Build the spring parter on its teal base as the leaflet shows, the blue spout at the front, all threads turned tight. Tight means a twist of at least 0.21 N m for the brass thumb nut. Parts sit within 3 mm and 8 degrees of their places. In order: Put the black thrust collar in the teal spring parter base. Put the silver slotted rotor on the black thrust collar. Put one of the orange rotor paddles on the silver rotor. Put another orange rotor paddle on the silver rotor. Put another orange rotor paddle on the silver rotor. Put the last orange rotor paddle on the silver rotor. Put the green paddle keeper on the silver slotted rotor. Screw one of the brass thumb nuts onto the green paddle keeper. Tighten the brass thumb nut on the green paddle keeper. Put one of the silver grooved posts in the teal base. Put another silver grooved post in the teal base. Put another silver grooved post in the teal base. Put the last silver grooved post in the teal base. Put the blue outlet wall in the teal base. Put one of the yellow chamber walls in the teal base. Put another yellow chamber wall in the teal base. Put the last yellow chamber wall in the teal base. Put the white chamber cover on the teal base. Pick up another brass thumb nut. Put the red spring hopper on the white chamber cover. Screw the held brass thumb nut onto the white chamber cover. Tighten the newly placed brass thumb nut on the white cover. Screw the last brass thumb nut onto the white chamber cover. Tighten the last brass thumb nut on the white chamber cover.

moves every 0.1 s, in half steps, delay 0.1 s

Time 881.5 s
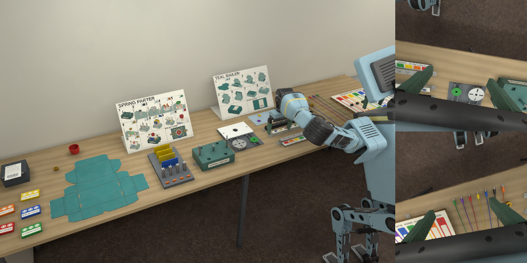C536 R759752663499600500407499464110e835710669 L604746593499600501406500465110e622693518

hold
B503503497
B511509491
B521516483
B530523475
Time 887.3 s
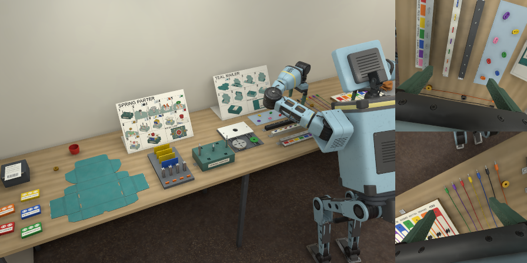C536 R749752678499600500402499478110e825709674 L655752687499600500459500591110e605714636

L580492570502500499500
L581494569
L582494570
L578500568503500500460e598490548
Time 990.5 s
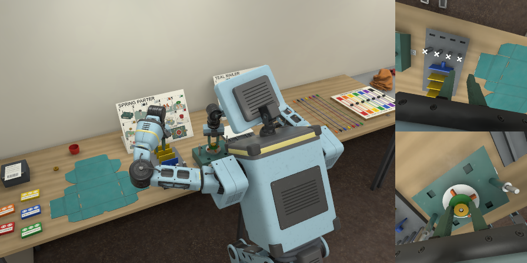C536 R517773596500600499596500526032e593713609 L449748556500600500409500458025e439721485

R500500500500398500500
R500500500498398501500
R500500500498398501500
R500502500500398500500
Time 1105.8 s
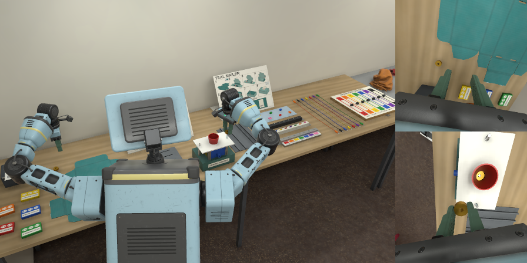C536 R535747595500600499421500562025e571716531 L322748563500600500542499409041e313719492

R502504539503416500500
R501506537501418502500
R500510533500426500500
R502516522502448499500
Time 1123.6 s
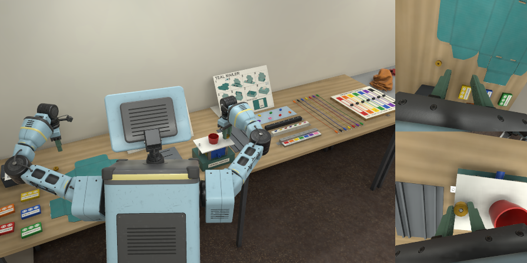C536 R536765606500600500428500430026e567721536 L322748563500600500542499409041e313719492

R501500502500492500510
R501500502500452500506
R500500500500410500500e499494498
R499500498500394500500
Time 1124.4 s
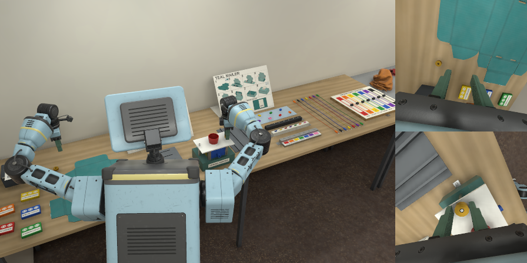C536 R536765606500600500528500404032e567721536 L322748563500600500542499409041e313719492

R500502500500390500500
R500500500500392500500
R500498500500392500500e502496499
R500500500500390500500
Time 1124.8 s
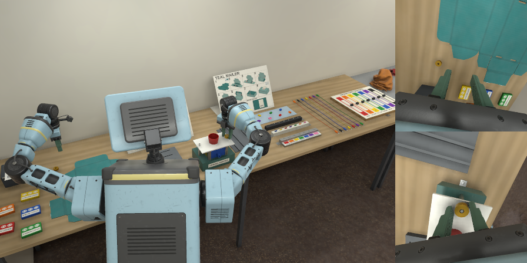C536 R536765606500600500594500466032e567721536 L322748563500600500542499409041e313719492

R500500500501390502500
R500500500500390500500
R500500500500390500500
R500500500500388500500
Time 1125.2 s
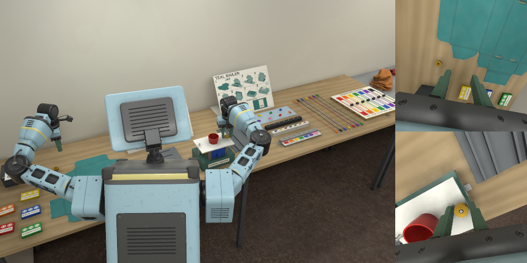C536 R536765606500600500593500537032e567722536 L322748563500600500542499409041e313719492

R500500500500390500500
R500500500500390500500e500498500
R500500500500390500500
R500500500500390500500
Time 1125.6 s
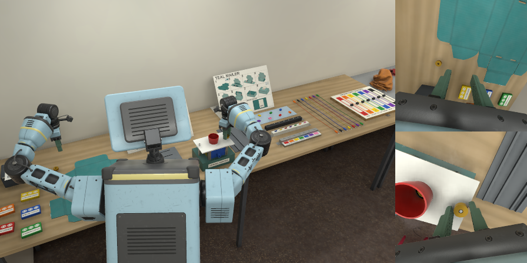C536 R536765606500600501534500594032e567722536 L322748563500600500542499409041e313719491

R500502500500390500500
R500500500500390500500
R500498500500390500500
R500500500500390500500
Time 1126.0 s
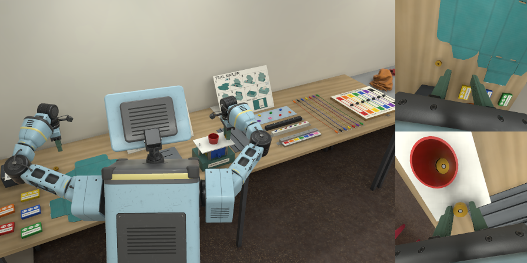C536 R536765606500600501453499589032e567723536 L322748563500600500542499409041e313719491

R500500500500388500500e500494500
R500500500499388498500
R500498500500398500482
R500502500498438501500
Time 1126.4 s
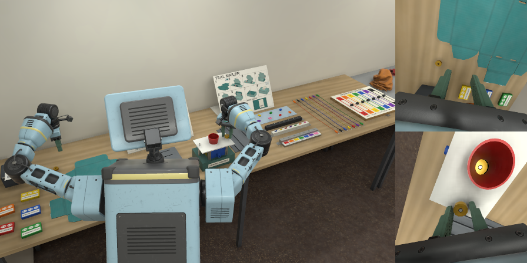C536 R536765606500600500403500525031e567723536 L322748563500600500542499409041e313719491

R498500501500486500500
R500500500500544500500
R500500500500588500500
R500500500500606500500
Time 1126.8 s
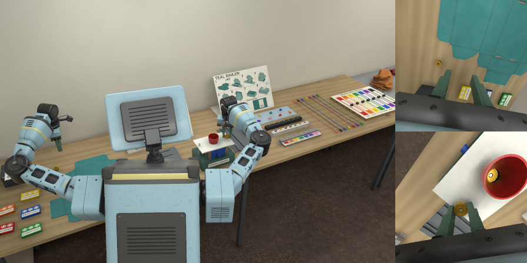C536 R536765606500600500405500530025e567723536 L322748563500600500542499409041e313719491

R498500501500610500500
R498500501500610500500e500494500
R498500501500608500500
R498500501500610500500
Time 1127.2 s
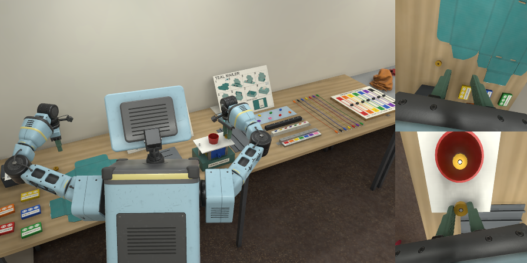C536 R536765606500600500458500591025e567722536 L322748563500600500542499409041e313720492

R498500501500610500500
R497500502500610500500
R497500502500610500500
R497500502500610500500
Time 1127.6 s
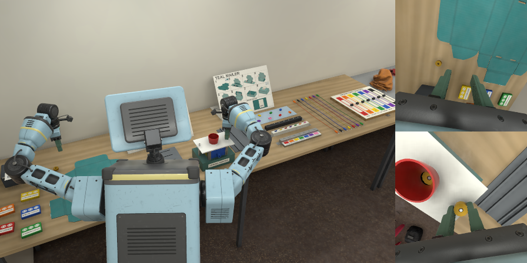C536 R536765606500600500549500587025e567723536 L322748563500600500542500409041e313719492

R498500504500610500500e498492501
R498500504500608500500
R498500504500610500500
R498500504500610500500
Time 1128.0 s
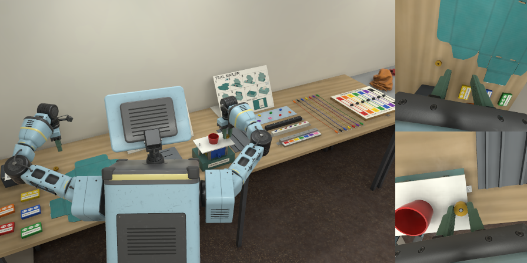C536 R536765605500600500595500532025e567722536 L322748563500600500542500409041e313719492

R498502504500610500500
R499502506500610500500
R499502506500612500500
R501502504500612500500e500492500
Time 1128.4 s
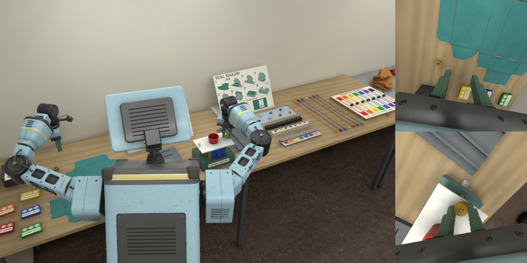C536 R536765606499600500587500451025e567722536 L322748563500600500542500409041e313719492

R501500504500610500500
R501500504499610498500
R501500504499612498500
R502500503500610497500
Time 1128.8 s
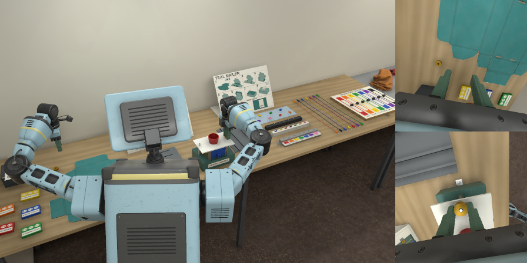C536 R536765606499600500522500402025e567721536 L322748563500600500542499409041e313719491

R502500503500610497500
R501500502499612498500
R501500502500604500500e499492498 Le500502500
R501500502500564500500
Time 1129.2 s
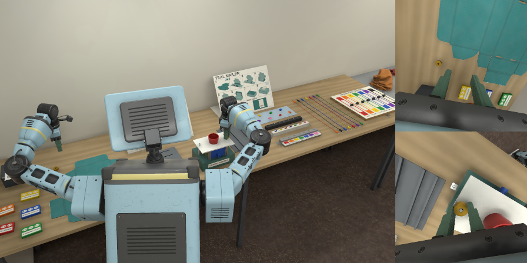C536 R536765606499600500435500424025e567720535 L322748563500600500542499409041e313719491

hold
hold
hold
R501500502500458500510
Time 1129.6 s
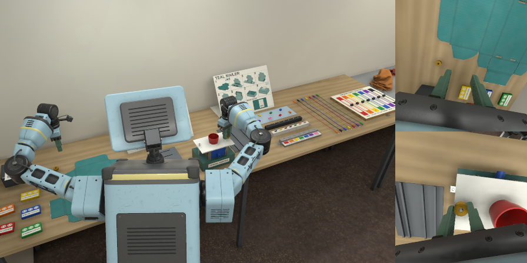C536 R536765606499600500429500430025e567720535 L322748563500600500542499409041e313719491

R501500502500414500508
R500502500500398500500
R500502500500398500500
R500500500500396500500
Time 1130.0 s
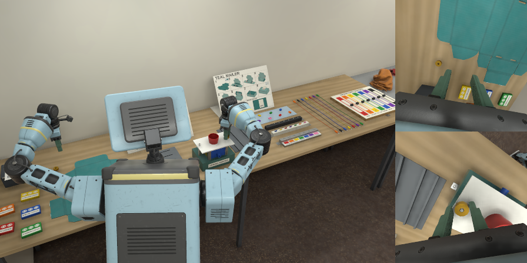C536 R536765606500600500481500402033e567721536 L322748563500600500542499409041e313719492

R500500500500398500500
R500500500500400500500
R500500500500398500500
R500500500500398500500e502496499
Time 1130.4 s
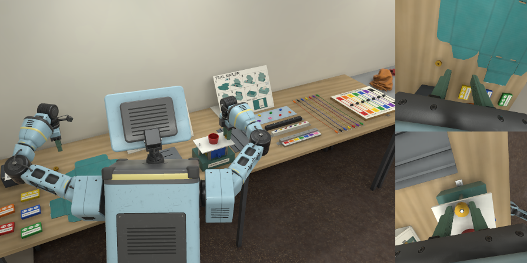C536 R536765606500600500555500417033e567722536 L322748563500600500542499409041e313719492

R500500500500398500500
R500498500500398500500
R500500500500398500500
R500500500501398502500
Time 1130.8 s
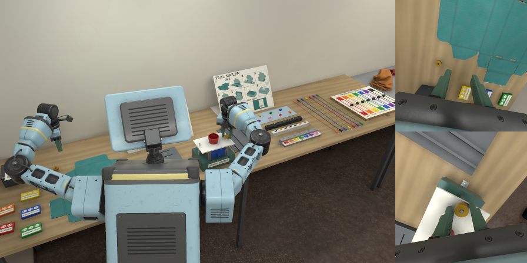C536 R536765606500600500599500489033e567722536 L322748563500600500542499409041e313719492

R500500500501398502500
R500500500500398500500
R500500500500398500500
R500500500500398500500e502494499
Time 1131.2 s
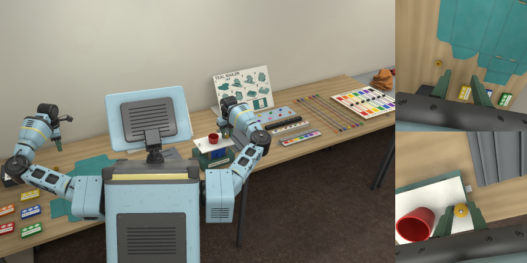C536 R536765606500600500584500554033e567723536 L322748563500600500542499409041e313719492

R500500500500398500500
R500500500500398500500
R500500500500396500500
R500500500500398500500
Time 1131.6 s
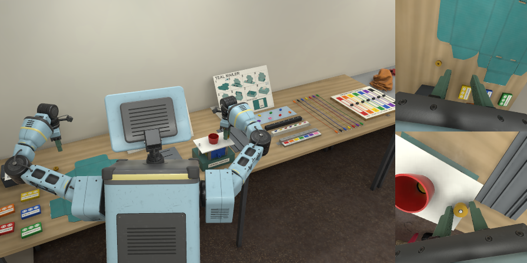C536 R536765606500600500512500599033e567722536 L322748563500600500542499409041e313719492

R500500500500398500500
R500500500500400500500
R500500500500406500482
R500500500500442500500
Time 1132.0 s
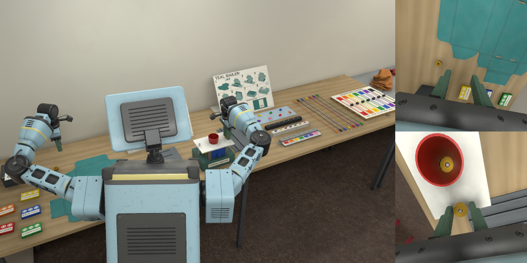C536 R536765606500600500448500585033e567723536 L322748563500600500542499409041e313719492

R498500501500488500500
R500500503500542500500
R500500503500582500500e500494497
R500500503500598500500
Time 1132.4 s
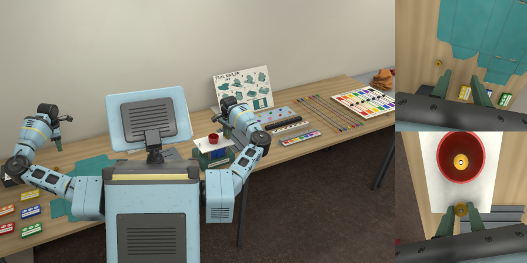C536 R536765606500600500452500588026e567723536 L322748563500600500542499409041e313719492

R500500503500604500500
R500500503500606500500
R500500503500606500500
R500500503500604500500
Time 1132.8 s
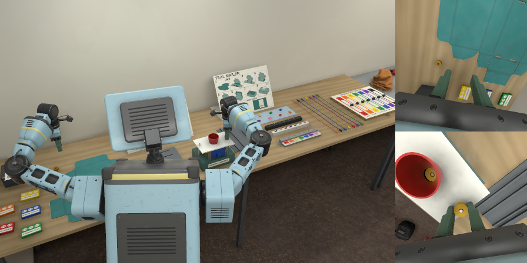C536 R536765606500600500527500596026e567723536 L322748563500600500542499409041e313719491

R500500503500604500500e500492500
R500500503500604500500
R500500503500604500500
R500500503500606500500
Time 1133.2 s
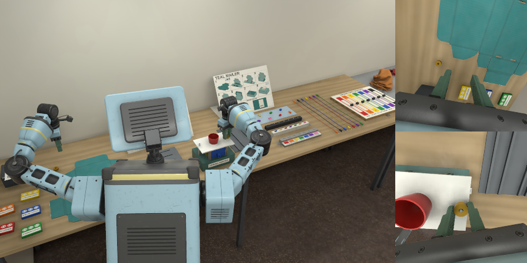C536 R536765606500600500591500542026e567722536 L322748563500600500542500409041e313719492

R500500503500606500500
R500500503500604500500
R500500503500600500500
R500500503502584499500
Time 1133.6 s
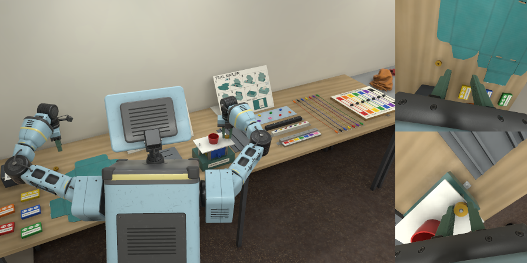C536 R536765606499600500597501476026e567722536 L322748563500600500542500409041e313719492

R500500503502564499500
R500500503500554500500e498492501
R500500503500552500500
R500500503500554500500
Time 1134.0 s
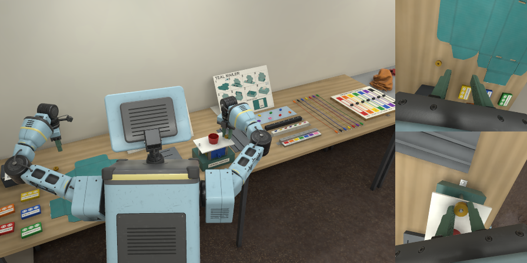C536 R536765606499600500575501434026e567721535 L322748563500600500542500409041e313719491

R500500503499554498500
R500500503499552498500
R500500503500552500500
R500500503500552500500
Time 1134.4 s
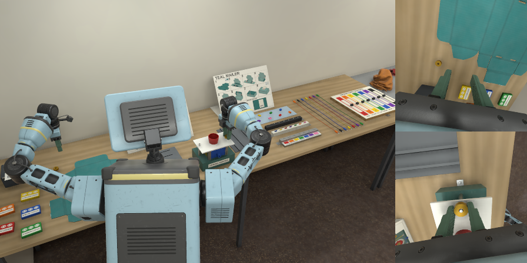C536 R536765606500600500540500408026e567721536 L322748563500600500542499409041e313719491

R500500503500552500500
R500500503500554500500
R500500503500554500500
R500500503500552500500
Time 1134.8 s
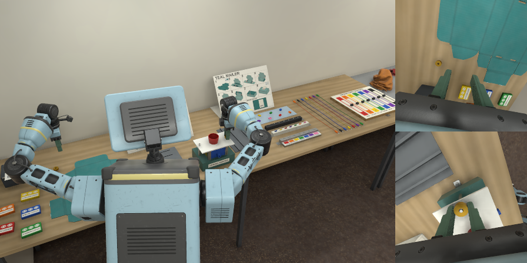C536 R536765606500600500508500400026e567721536 L322748563500600500542499409041e313719491

R500500503500552500500
R500500503500552500500
R500500503500550500500e497492500 Le500502500
R500500500500482500500
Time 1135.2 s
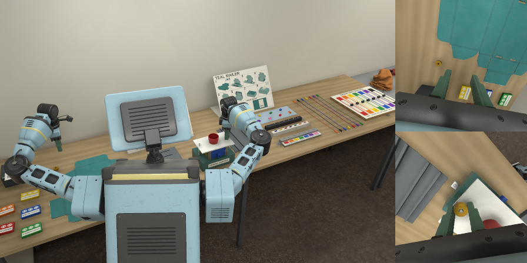C536 R536765606500600500468500405027e567721536 L322748563500600500542500409041e313719491

hold
hold
hold
hold
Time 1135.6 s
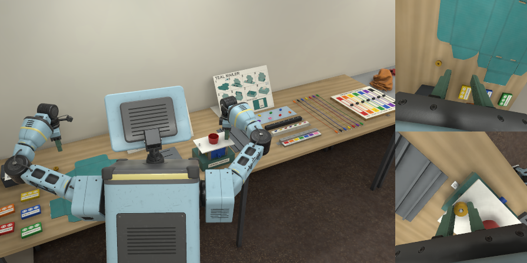C536 R536765606500600500484500401025e567721535 L322748563500600500542499409041e313719491

R501500502500512500500
R500500500500522500500
R500500500500518500500
R500500500500510500500
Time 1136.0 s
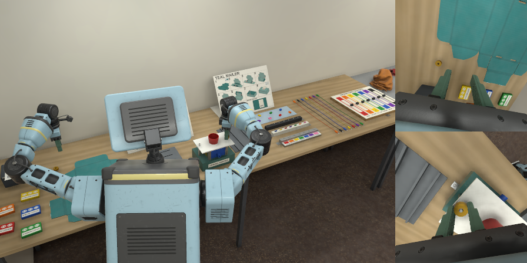C536 R536765606499600500476500403026e567721535 L322748563500600500542499409041e313719492

hold
hold
R500500500500504500512
hold
hold
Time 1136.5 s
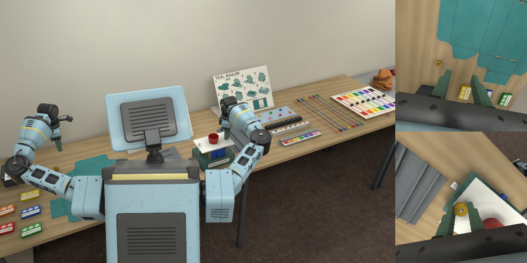C536 R536765606499600500474500403038e567721535 L322748563500600500542499409041e313719492

hold
hold
hold
R500476500 L483502511
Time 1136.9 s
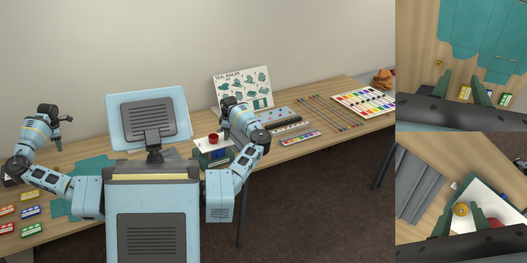C536 R536765606500600500473500404038e567721535 L321748563500600500542499409041e313719492

R501452494 L463506524
R498444468 L443520537
R496448440 L429536545
R497472421499500498500 L427550546
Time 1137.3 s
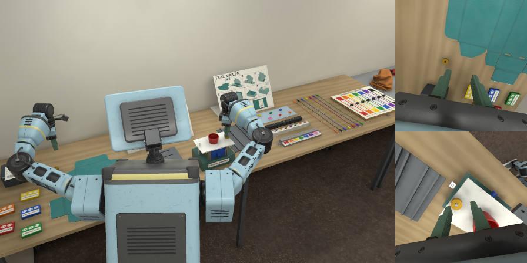C536 R536754599500600501473500404038e571717532 L310752571501600499542499409041e315719497

R496500417 L433560541
R497514434 L452578530e509514521
R498514458 L472592516e502518509
R498510481 L488592507
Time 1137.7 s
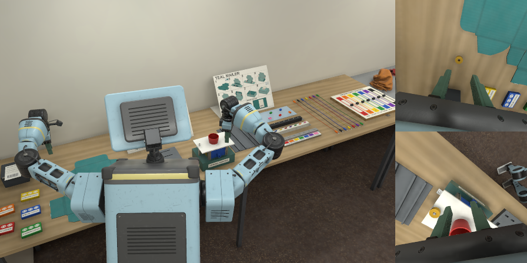C536 R535755585500600501474501404038e580718524 L299769577501600499542499409041e317722503

L497588502
L500574500
L500562500
L500548500
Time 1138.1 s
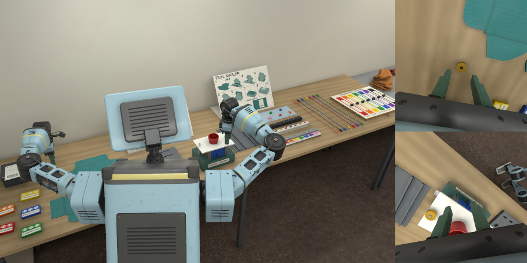C536 R535756584500600500473500404038e580718523 L299786577500600499542499409041e317727503

L500536500
L500520500
hold
hold
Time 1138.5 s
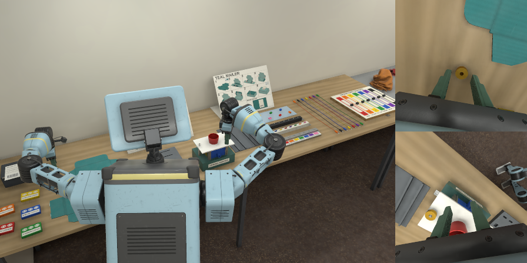C536 R535756584500600500474500404038e580718523 L299791577500600500542500409041e317729503

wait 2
L500512497
L500524497
L500528497
L499522498501502502500
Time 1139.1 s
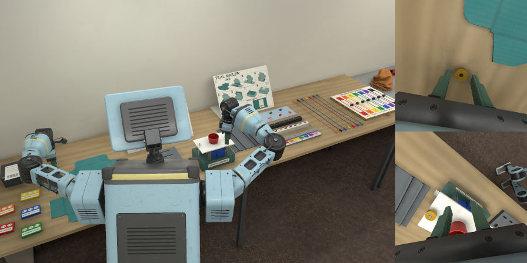C536 R535756584500600500474500404038e580718523 L299794577500600500542499409041e317730503

L500512500
L500504500500500500500
hold
hold
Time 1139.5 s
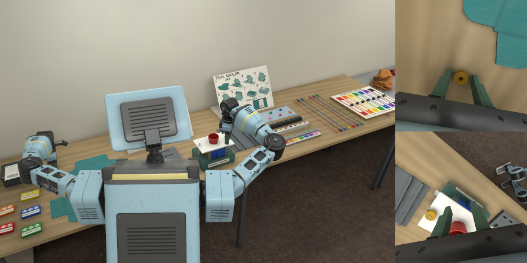C536 R535756584500600500474500404038e580718523 L298796577500600500541500409041e317731503

L500500500500500500473
hold
hold
hold
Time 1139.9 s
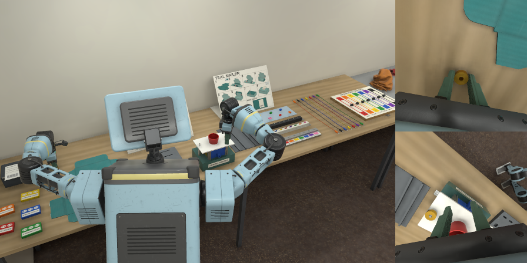C536 R535756584500600500474500404038e580718523 L298796577500600500541500409026e317731503

hold
hold
L500474500
L500446500
L500420500e498472494
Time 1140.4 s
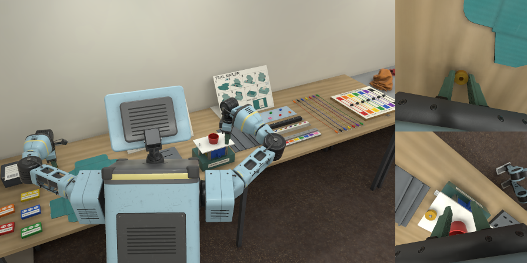C536 R535756584500600500474500404038e580718523 L298791577500600500541500409026e316729502

L500402500e502468499
L503396500e504468502
L513404500500502500500e504470502
L546428500500508500500e502474499
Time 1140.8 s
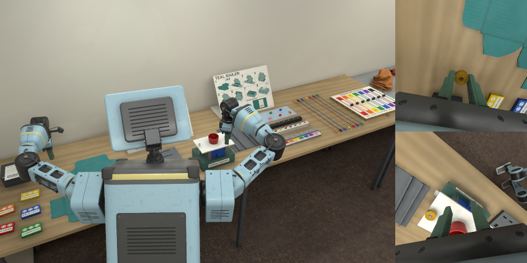C536 R535756584500600500473500404038e580718523 L300769577500600501541501409026e317722502

L581458500500512500500
L598478500500512500500
L603484499499512498500
L604488500499512498500
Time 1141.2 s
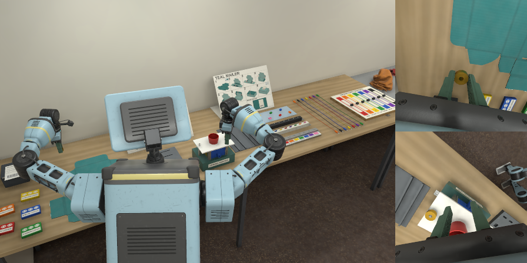C536 R535756584500600500473500404038e580718523 L323762577500600500531501405026e317720501

L605488502499512498500
L603488499499512498500e512484519
L603488499500512500500
L604486500500512500500
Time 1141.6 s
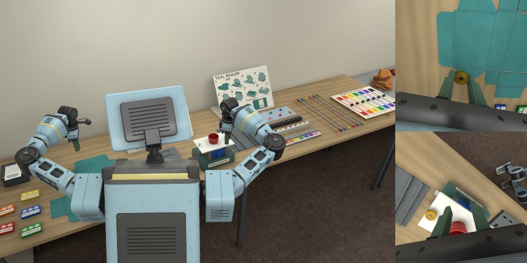C536 R535756584500600500473500404038e580718523 L343759577499600500523500403026e319718505

L604486500500512500500
L602486502499512498500
L601488500499512498500e532480541
L603488499500512500500e535474539
